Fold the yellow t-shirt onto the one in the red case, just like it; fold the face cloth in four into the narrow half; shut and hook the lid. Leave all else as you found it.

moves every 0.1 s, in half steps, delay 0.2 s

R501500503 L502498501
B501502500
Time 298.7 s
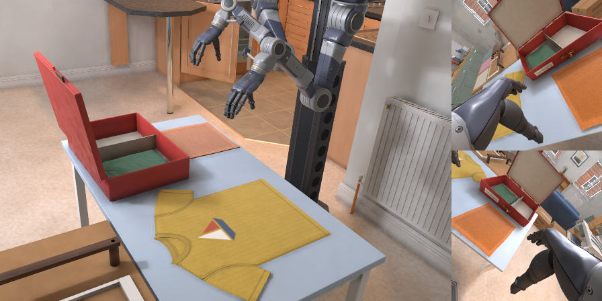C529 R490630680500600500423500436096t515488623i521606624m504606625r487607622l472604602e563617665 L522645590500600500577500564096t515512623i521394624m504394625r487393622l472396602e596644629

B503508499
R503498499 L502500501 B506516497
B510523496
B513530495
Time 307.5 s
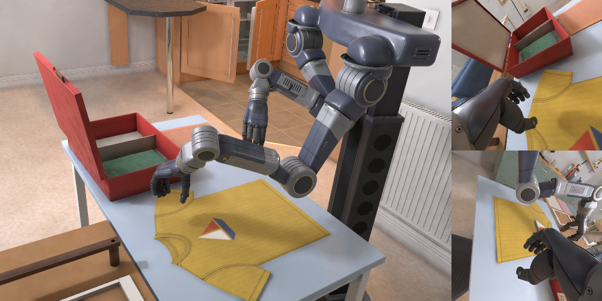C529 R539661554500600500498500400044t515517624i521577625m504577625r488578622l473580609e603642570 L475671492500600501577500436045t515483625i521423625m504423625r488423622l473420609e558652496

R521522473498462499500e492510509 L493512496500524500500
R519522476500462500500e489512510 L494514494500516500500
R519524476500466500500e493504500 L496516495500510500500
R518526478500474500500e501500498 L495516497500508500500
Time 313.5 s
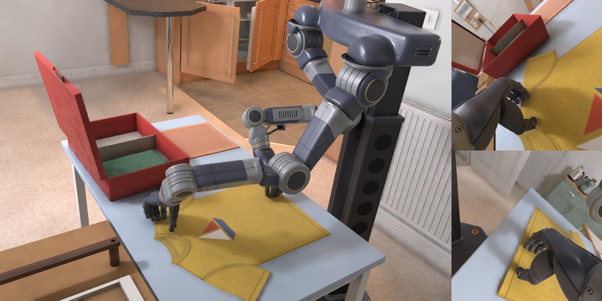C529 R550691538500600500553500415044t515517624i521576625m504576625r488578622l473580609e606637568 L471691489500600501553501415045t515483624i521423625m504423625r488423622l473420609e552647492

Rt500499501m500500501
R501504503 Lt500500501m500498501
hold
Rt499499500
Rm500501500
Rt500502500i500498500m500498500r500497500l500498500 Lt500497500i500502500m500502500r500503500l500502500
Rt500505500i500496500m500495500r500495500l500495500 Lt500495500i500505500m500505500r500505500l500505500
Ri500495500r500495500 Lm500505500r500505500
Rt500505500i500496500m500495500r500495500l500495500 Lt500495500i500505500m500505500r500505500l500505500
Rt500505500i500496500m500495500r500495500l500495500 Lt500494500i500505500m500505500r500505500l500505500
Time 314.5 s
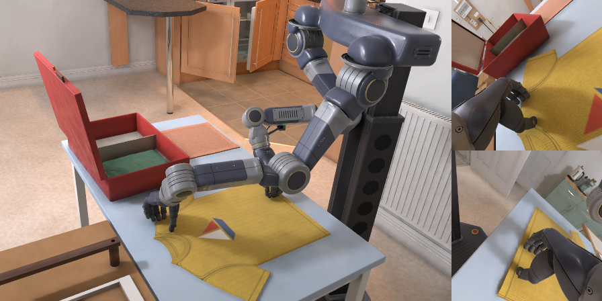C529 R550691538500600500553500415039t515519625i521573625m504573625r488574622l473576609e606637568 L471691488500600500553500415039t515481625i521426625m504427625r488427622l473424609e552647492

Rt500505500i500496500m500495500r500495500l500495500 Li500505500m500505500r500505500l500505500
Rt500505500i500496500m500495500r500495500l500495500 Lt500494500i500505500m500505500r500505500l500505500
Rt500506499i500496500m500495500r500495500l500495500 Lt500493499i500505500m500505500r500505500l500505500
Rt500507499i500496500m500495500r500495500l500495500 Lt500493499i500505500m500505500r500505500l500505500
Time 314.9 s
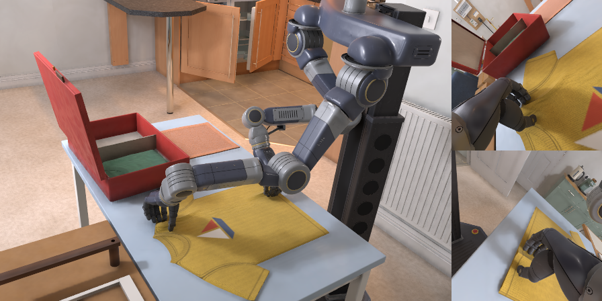C529 R550691538500600500553500415032t515522625i521569625m504568625r488568622l473571609e606637568 L471691488500600500554500416031t515477625i521431625m504432625r488432622l473429609e552647492

Ri500496500m500495500r500494500l500495500 Lt500493500i500506500m500505500r500505500l500505500
Rt500504500i500496500m500495500r500494500l500495500 Lt500495500i500506500m500505500r500505500l500505500
Rt500504500i500496500m500495500r500494500l500495500 Lt500495500i500506500m500505500r500505500l500505500
Rt500504500i500496500m500495500r500494500l500495500 L503508502t500494500i500506500m500505500r500505500l500505500
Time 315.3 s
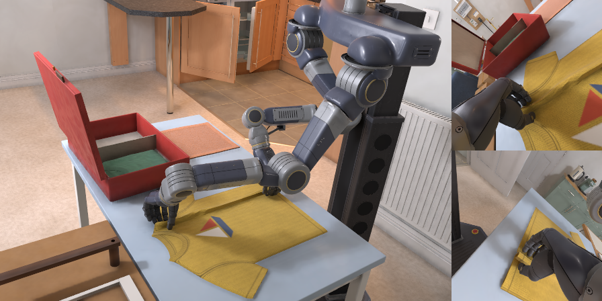C529 R550691538500600500553500415021t515528624i521565625m504562625r488562622l472564609e606637568 L471691489500600500553500415019t515471625i521437626m504438625r488438622l472436609e552647492

Rt501505500i500496500m500495500r500494500l500495500 Lt500494500i500506500m500505500r500505500l500505500
Rt501505500i500496500m500495500r500494500l500495500 Lt500494500i500506500m500505500r500505500l500505500
Rt501505500i500496500m500495500r500494500l500495500 Lt500493500i500506500m500505500r500505500l500505500
Rt500505500i500495500m500495500r500494500l500495500 Lt500492499i500507499m500505500r500506500l500505500
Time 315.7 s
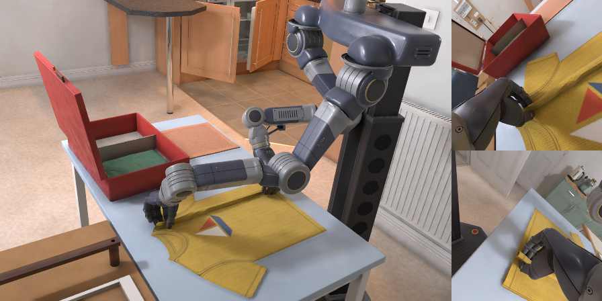C529 R550691538500600500553500415011t515532624i521559625m504556625r488553622l472557609e606637568 L471691488500600500554500416006t515466625i521444626m504444625r488445622l472443609e552647492

Rt500506500i500495500m500495500l500495500 L503506502i500507498m500506500r500506500l500505500
Rt500507500i500495500m500494500l500495500 Lt500497498m500506499l500505500
Ri500495500m500494500 Lt500491498i499504499m500503499
Rt500502499i500495499m500495499 L503508502t502477492i498510496m500505497
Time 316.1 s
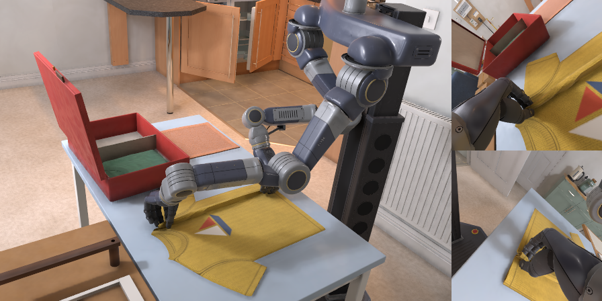C529 R550691538500600500553500415003t515535625i521554626m504551626r487548622l472551609e606637568 L471690489500600500553500415002t515466626i522448626m504448626r487452622l472449609e552647492

Ri500494499m500498499 Lt504464485i498517493m501508495
Rt501517495i500494497m501495497 Lt505459480i498521490m501510494
R501504503t503530489i499488495m501493496
Rt505541481i498483491m501489494 Lm500511494
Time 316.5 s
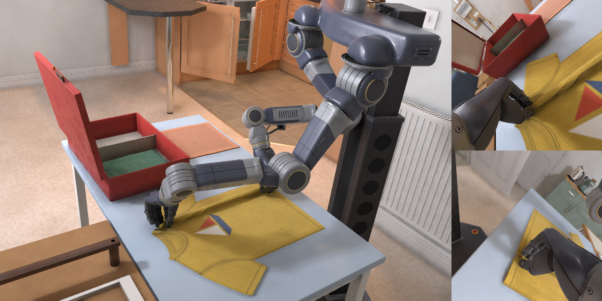C529 R550691538500600500553500415000t515534625i521550625m504548626r488547622l472549609e606637568 L471691488500600500553500416000t515463625i520448626m505448626r488453622l472451609e552647492

Rt505539480
Ri498481491
Lt504461480i497522490
R502506504
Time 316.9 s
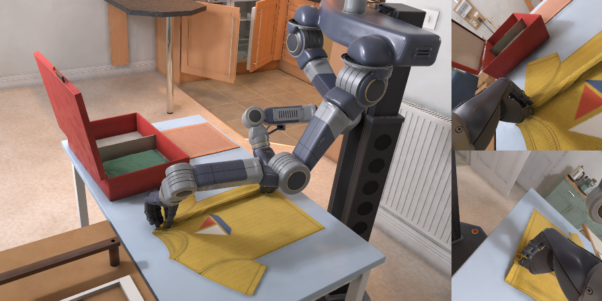C529 R549691538500600500553500415000t516537625i522551626m506549626r488547622l472549609e606637568 L471691488500600500554500416000t516462625i522448626m503449625r488453622l472451609e552647492

Lt504461480
Lm502510495
R501504503
hold
Lt504460480
R502506504
hold
hold
R501504503 L502508504i497523489
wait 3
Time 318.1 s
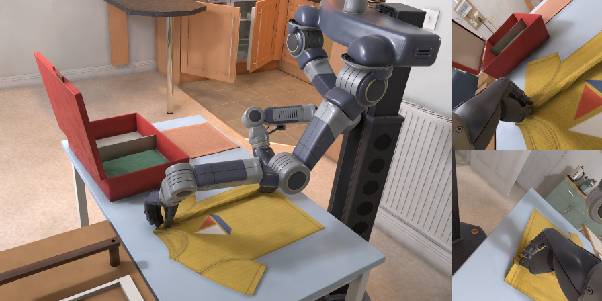C529 R549691538500600499553500415000t515537625i520551626m506549626r488547622l472549609e606637568 L471691488500600500554500416000t516462625i521447626m503449625r488453622l472451609e552647492

R502506504 L502506504
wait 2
Re500482481
Re497460461
R501506503e494446452
Re488438449
Re484434449
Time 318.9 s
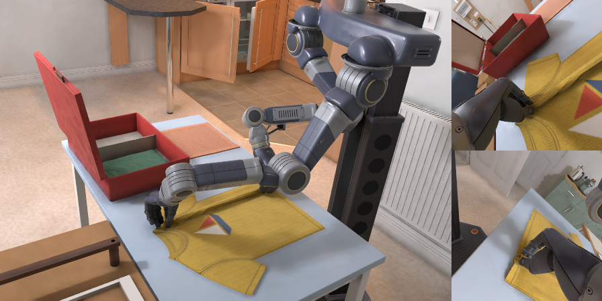C529 R549691538500600499553500415000t515537625i520551626m506549626r488547622l472549609e606630561 L471691488500600500554500416000t516462625i521447626m503449625r488453622l472451609e552647492

Re479434453
Re473432456
Re468432460
Re463432464
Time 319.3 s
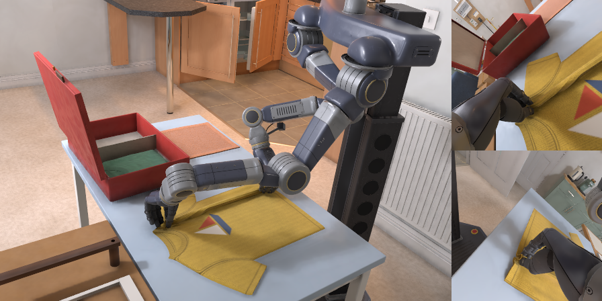C529 R549691538500600499553500415000t515537625i520551626m506549626r488547622l472549609e602615551 L471691489500600500554500416000t516462625i521447626m503449625r488453622l472451609e552647492

R501502503e469446474 L502504501
R503496502e484470488 L502498501
R504490500 L503490499
R505484499501498498500 L504484498
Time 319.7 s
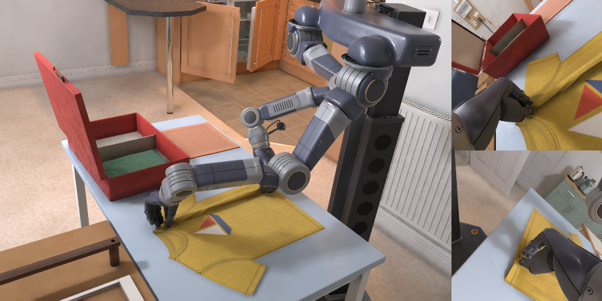C529 R549690538500600500553500415000t515538625i520551626m506549626r488547622l472549609e597604545 L471690488500600500553500415000t516462625i521447626m503449625r488453622l472451609e552647492

R507480497 L505480496499500502500
R507480497 L505480496
R508482495 L506480494
R506482494 L504478493
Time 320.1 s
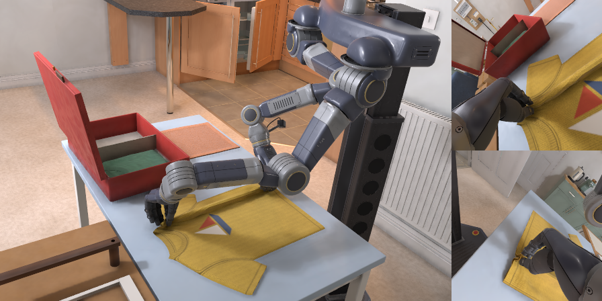C529 R550687537501600500554500416000t515538625i520551626m506549626r488547622l472549609e598601545 L472687487500600500553500415000t516462625i521447626m503449625r488453622l472451609e552647491

R507478492 L505478491
R510476492 L508478491
R511476490 L509474489
R513476487e511476502 L511472486
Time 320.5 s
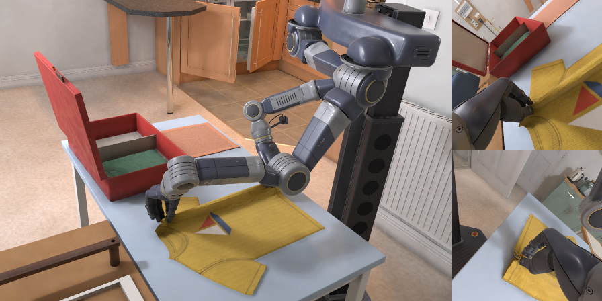C529 R552682535501600500554500416000t515538625i520551626m506549626r488547622l472549609e601598546 L473682485500600500554500416000t516462625i521447626m503449625r488453622l472451609e552647490

R514474485e512474503 L512472484
R513472482e514476504 L513472482
R515472479e516474505 L515470479
R518470478e524486510 L517468480
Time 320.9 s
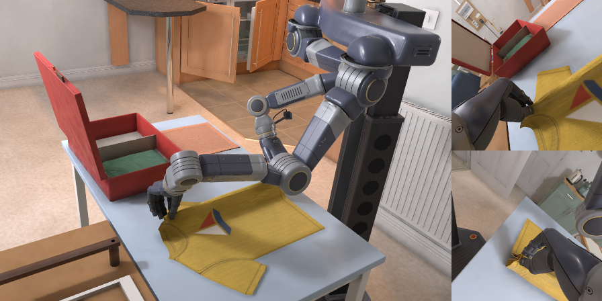C529 R554676531500600500554500416000t515538625i520551626m506549626r488547622l472549609e604593547 L475677481500600500554500416000t516462625i521447626m503449625r488453622l472451609e552646488

R515476483e520498510 L514476485
L509490493
R502498501500500500500
hold
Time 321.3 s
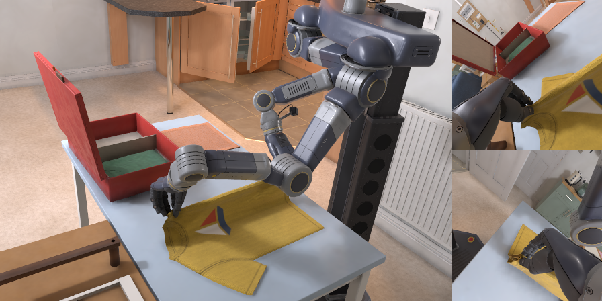C529 R557672527500600500554500416000t515538625i520551626m506549626r488547622l472549609e608591548 L478672477500600500554500416000t516462625i521447626m503449625r488453622l472451609e552645486

hold
L501498503
hold
hold
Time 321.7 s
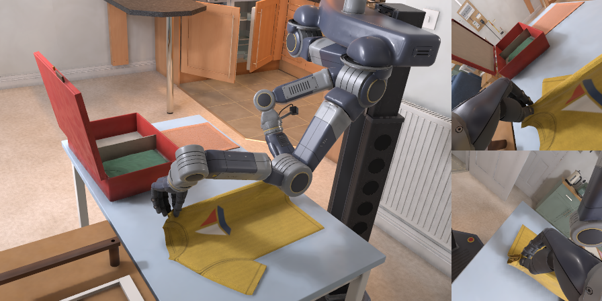C529 R557672527501600501554500416000t515538625i520551626m506549626r488547622l472549609e608591548 L478672477500600500553500416000t516462625i521447626m503449625r488453622l472451609e552645486

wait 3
L509486493
L516472484
L521468480
L520470482
L519472483
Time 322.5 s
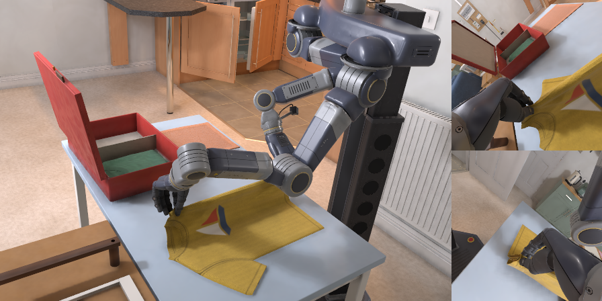C529 R557672527501600501554500416000t515538625i520551626m506549626r488547622l472549609e608591548 L480668475500600500553500415000t516462625i521447626m503449625r488453622l472451609e553644485

L520474482
L520474482
L522474483
L522476483
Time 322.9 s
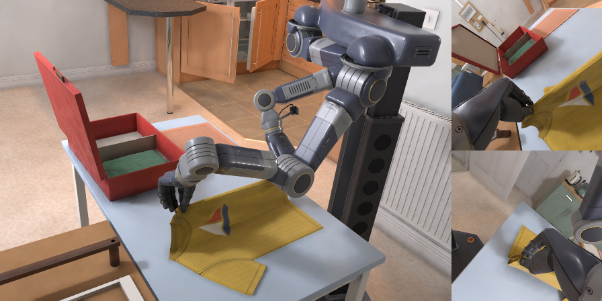C529 R557672527501600501554500416000t515538625i520551626m506549626r488547622l472549609e608591548 L484662470500600500553500415000t516461625i521447626m503449625r488453622l472451609e553643482

L519478483
L521478484
L522478483
L522480483
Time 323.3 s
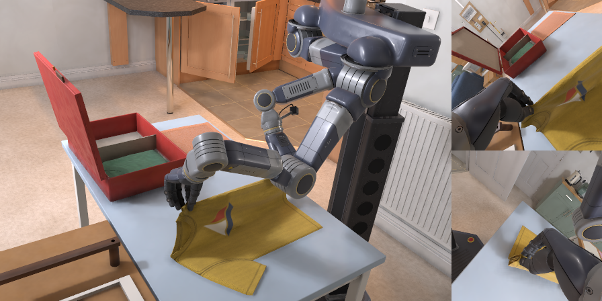C529 R557672527501600501554500416000t515538625i520551626m506549626r488547622l472549609e608591548 L488658466500600500553500415000t516461625i521447627m503449625r488453622l472451609e553642480

L523480485e514492473
L523480485e525492461
L523482485e527492462
L523484485e525492466
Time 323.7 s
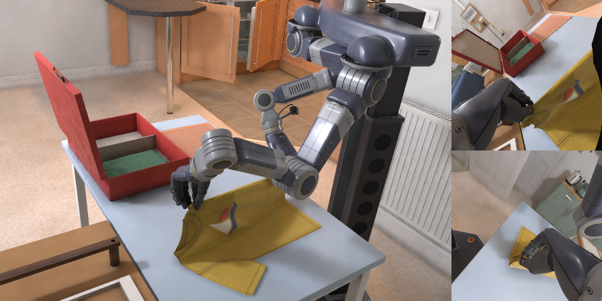C529 R557672527501600501554500416000t515538625i520551626m506549626r488547622l472549609e608591548 L493653462500600500553500415000t516461625i521447627m503449625r488453622l472451609e557641475

L523484485e524490468
L523484485e523490469
L522486487e523490474
L516490493e515494483
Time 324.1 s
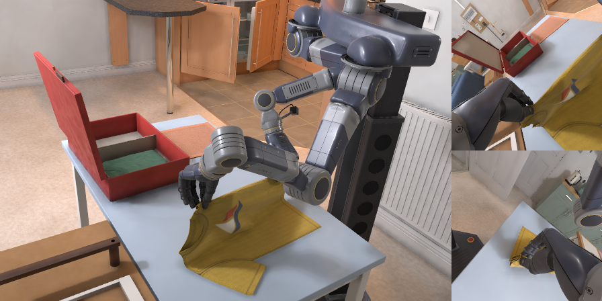C529 R557672527501600501554500416000t515538625i520551626m506549626r488547622l472549609e608591548 L498650458500600500553500415000t516461625i521447627m503449625r488453622l472451609e563640468

hold
hold
hold
hold
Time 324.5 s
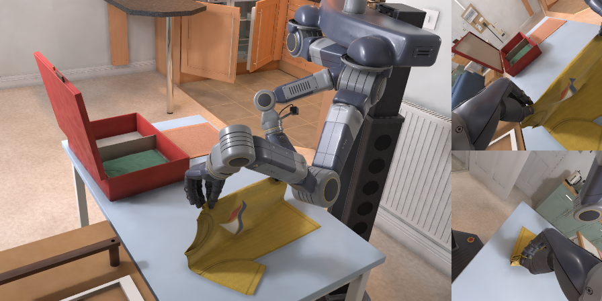C529 R557672527500600501554500416000t515538625i520551626m506549626r488547622l472549609e608591548 L500649457500600500553500415000t516461625i521447627m503449625r488453622l472451609e565639466

hold
hold
hold
hold
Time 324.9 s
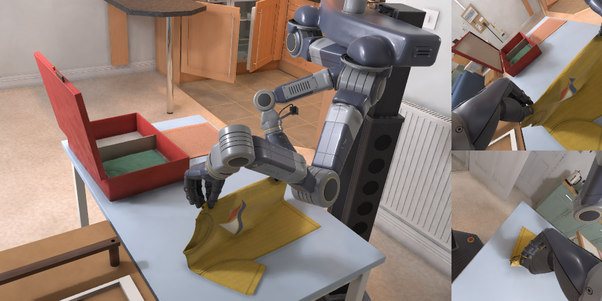C529 R557672527500600501554500416000t515538625i520551626m506549626r488547622l472549609e608591548 L500649457500600500553500415000t516461625i521447627m503449625r488453622l472451609e564639466

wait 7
Le506494490
Le520488475
Le529482466
L502498501e531478463
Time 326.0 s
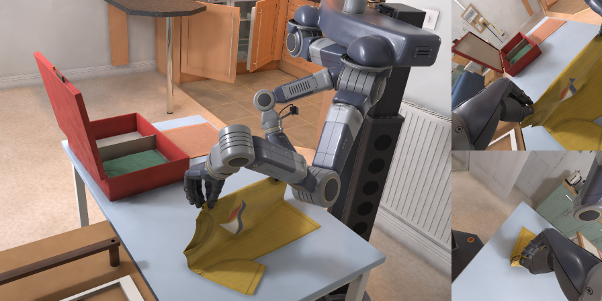C529 R557672527501600501554500416000t515538625i520551626m506549626r488547622l472549609e608591548 L500649457500600500553500415000t516461625i521447627m503449625r488453622l472451609e567638463

Le531474463
Le530470465
Le530466465
Le528464465
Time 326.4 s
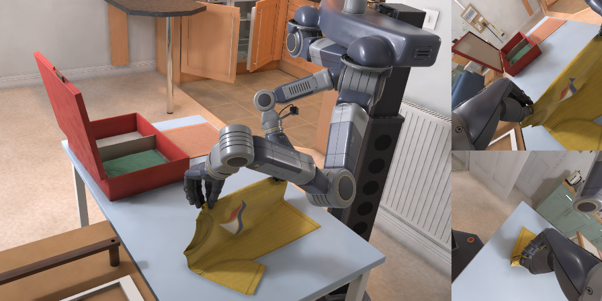C529 R557672527500600501554500416000t515538625i520551626m506549626r488547622l472549609e608591548 L500649457500600500553500415000t516461625i521446627m503449625r488453622l472451609e574633455

Le528460465
Le527456467
Le523454469
L501496503e521452473
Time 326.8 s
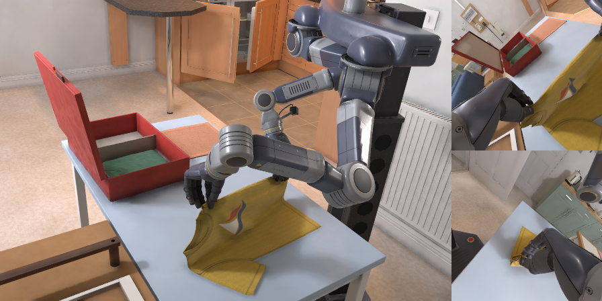C529 R557672527500600501554500416000t515538625i520551626m506549626r488547622l472549609e608591548 L500649457500600500553500416000t516461625i521446627m503449625r488453622l472451609e580624448

L505486503e514462480
L511472502e509478489
L512470503e506488494
L510476503
